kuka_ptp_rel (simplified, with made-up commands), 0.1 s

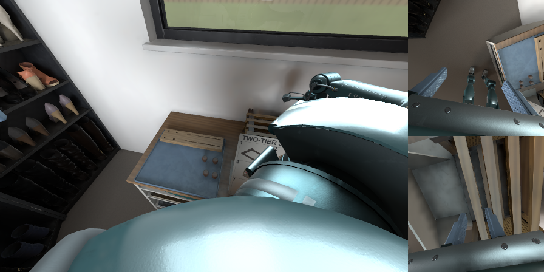R joints 92 126 -101 100 -93 82 -60, 145 -636 244, 0 0 -100, 58 -82 0, 36. L joints 122 27 -107 72 117 -97 42, 526 169 491, 0 0 -100, 0 -100 0, 110. Torso joints 473. Base. Head -42 47. Camera 88 -53 661, 51 -46 -73, -67 -74 0

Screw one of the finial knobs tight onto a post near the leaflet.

R: PTP_REL {A1 -0.07, A2 0.06, A3 0.64, A4 0.09, A5 0.14, A6 0.57, A7 -0.02}
L: PTP_REL {A1 0.25, A2 -0.22, A3 0.08, A4 -0.48, A5 0.19, A6 -0.40, A7 -0.18}
SET_torso({t1 -3.5})
